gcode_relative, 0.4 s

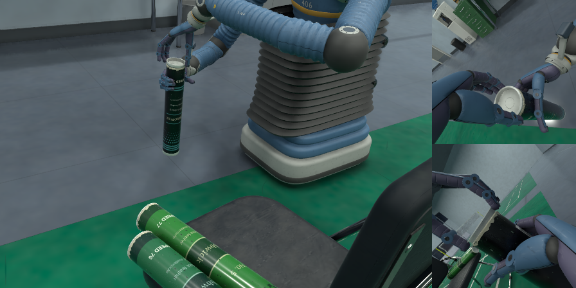R 687 -6 501, 17 98 6, 98 -17 -4, 57, tips 9 8 145, 21 84 141, 7 78 142, -11 81 137. L 685 -6 573, -1 3 -100, -56 83 3, 66, tips 20 -29 148, 22 -111 141, 6 -110 142, -11 -123 136. Camera 1385 1251 1080, -49 -71 -50, -84 53 7

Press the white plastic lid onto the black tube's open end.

T1 G91 G1 X0.0 Y0.0 Z0.0 A0.0 B0.0 C0.0 S42.8
T2 G91 G1 X0.5 Y0.4 Z-0.3 A-1.2 B2.0 C-0.1 S63.5
